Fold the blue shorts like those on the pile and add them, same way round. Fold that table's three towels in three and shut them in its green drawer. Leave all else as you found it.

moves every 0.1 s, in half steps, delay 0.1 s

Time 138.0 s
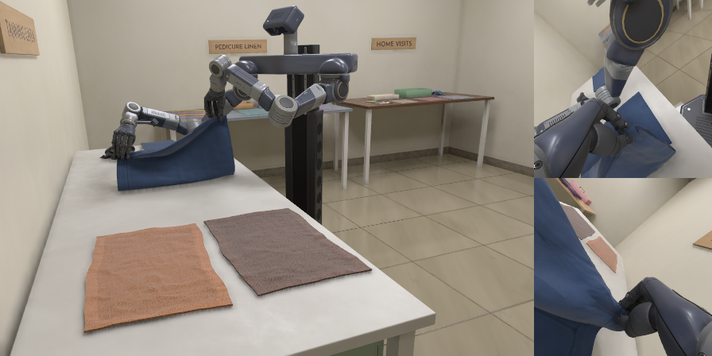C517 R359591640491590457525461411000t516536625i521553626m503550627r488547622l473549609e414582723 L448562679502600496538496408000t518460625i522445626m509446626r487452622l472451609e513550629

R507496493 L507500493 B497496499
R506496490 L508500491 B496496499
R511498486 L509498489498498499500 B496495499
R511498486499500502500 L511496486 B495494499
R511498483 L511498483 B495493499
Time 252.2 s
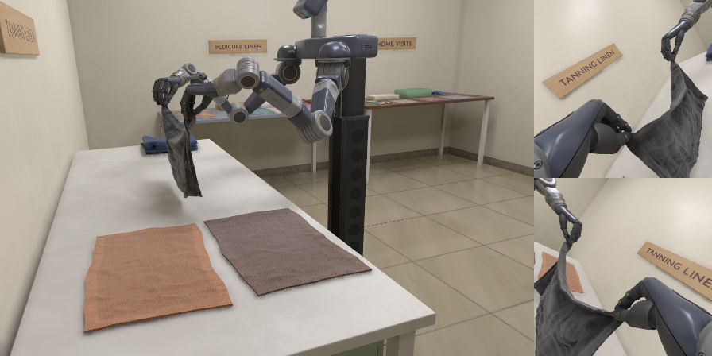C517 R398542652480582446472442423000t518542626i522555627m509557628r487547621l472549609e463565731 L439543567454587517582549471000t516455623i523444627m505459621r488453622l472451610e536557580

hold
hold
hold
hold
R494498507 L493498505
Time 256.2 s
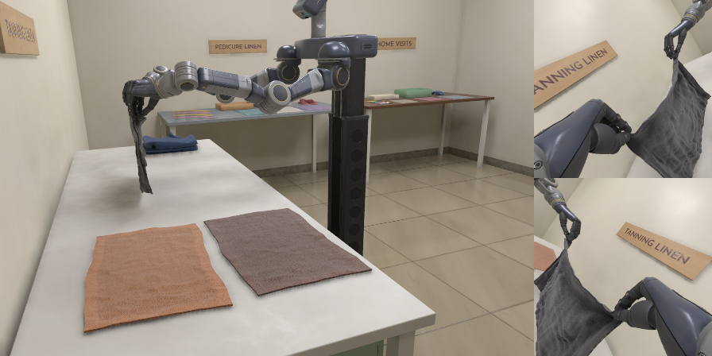C517 R359545676476582448466442426000t518542626i522555627m509557628r487547621l472549609e450540735 L395544581455587520579550464000t516455623i523444627m505459621r488453622l472451610e504534592

hold
hold
hold
hold
hold
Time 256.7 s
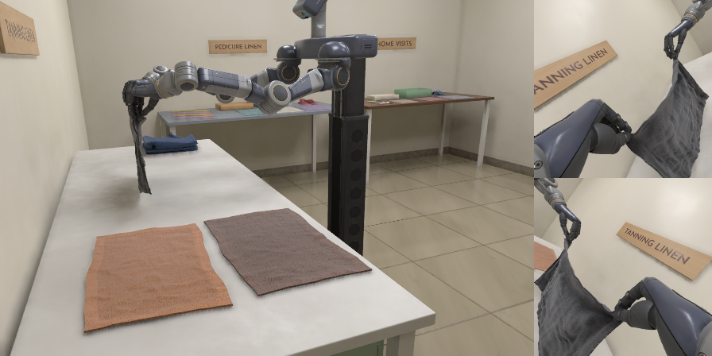C517 R359545676476582448466442426000t518542626i522555627m509557628r487547621l472549609e450540735 L395544581455587520579550464000t516455623i523444627m505459621r488453622l472451610e504534592

hold
hold
hold
hold
hold
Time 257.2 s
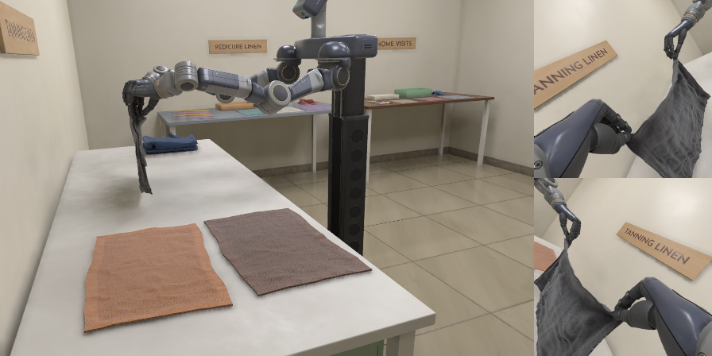C517 R359545676476582448466442426000t518542626i522555627m509557628r487547621l472549609e450540735 L395544581455587520579550464000t516455623i523444627m505459621r488453622l472451610e504534592

hold
hold
hold
hold
hold
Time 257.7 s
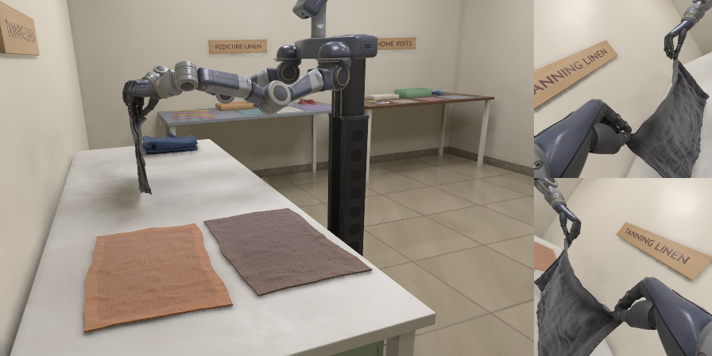C517 R359545676476582448466442426000t518542626i522555627m509557628r487547621l472549609e450540735 L395544581455587520579550464000t516455623i523444627m505459621r488453622l472451610e504534592

hold
R513502507502500498500 L514504503
R522508511505500497500 L525510505
R531516517507500497500 L538518506500502500500
R539524520507500495500 L545524507e536548485
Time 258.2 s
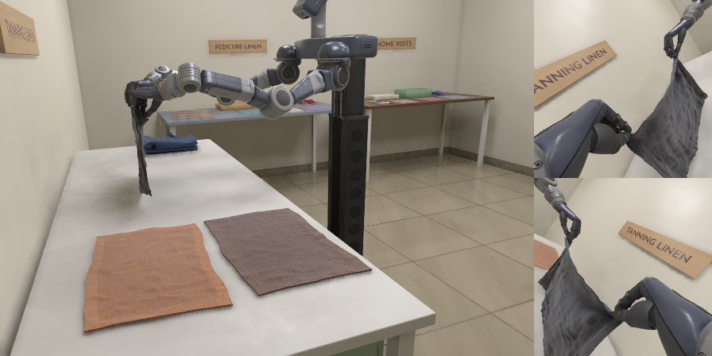C517 R363547678477584450465445424000t518542626i522555627m509557628r487547621l472549609e452545737 L399547582455587520579550464000t516455623i523444627m505459621r488453622l472451610e508540590

R543526519507500495500 L547528510e539552488
R543526517509500496500 L546528514e539550492
R541528517 L544530515
R541532517502498498500 L542530515500500498500
R541532517502498498500 L541532517
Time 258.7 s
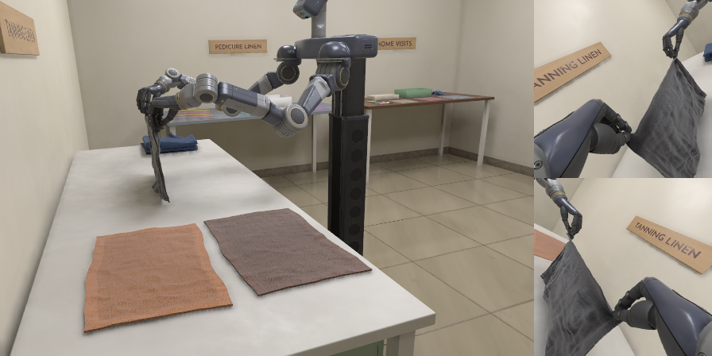C517 R374555683480587455464450421000t518542626i522555627m509557628r487547621l472549609e458558741 L411555585455587520579549464000t516455623i523444627m505459621r488453622l472451610e519555588

R540532514502500498500 L541532517498500498500
R540532514502500498500e527536516 L540532514
R539534516502500498500 L540532514499502496500
R539534516502500498500 L539534516
R540534514504500499500 L540534514
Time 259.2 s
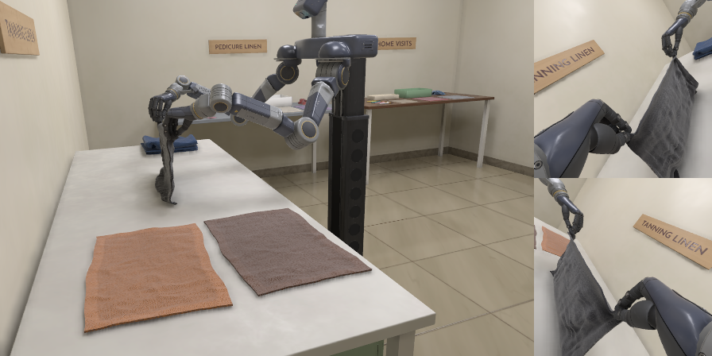C517 R385565687481588457463453420000t518542626i522555627m509557628r487547621l472549609e467570745 L422565589457588520580547463000t516455623i523444627m505459621r488453622l472451610e528566590

R540534514 L540534514498500498500
R540534514502498498500 L540534514
R538534514 L540534514499500496500
R538534514502500498500 L538534516
R540534514505500497500 L538534514498500498500
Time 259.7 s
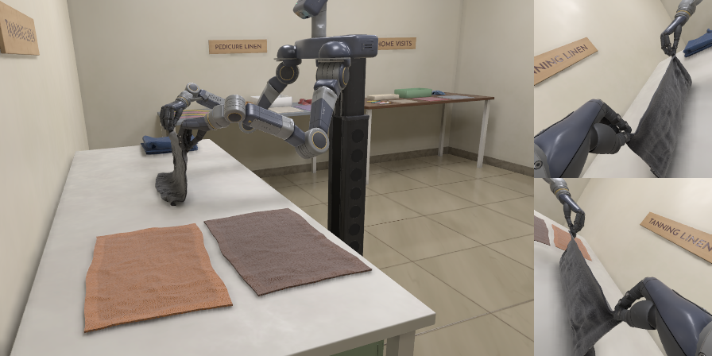C517 R395575691482589459463455419000t518543626i522555627m509557628r487547621l472549609e477579747 L432575593459589519581545463000t516455623i523444627m505459621r488453622l472451610e537575595

R539534516 L538534514498500498500e532524515
R538534516502500498500 L538534514498500498500
R538534514502500498500 L540534514499500496500
R538534514504500499500 L540534514
R538536514 L538534516498502498500
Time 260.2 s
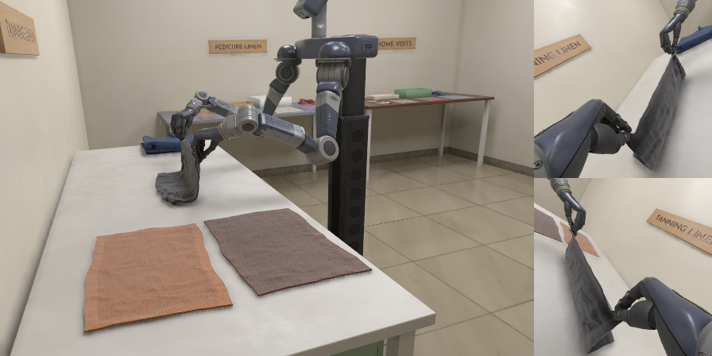C517 R405584695483591461462458418000t518543626i522555627m509557628r487547621l472549609e487586747 L442585597461590518582543463000t516455623i523444627m505459621r488453622l472451610e546583601

R538536514502500498500 L538536516498502498500
R538534514502500498500 L538536514499500496500
R538534514502500498500 L538534514
R538534514504498499500 L538534514498500498500
R538534516 L538534516498500498500
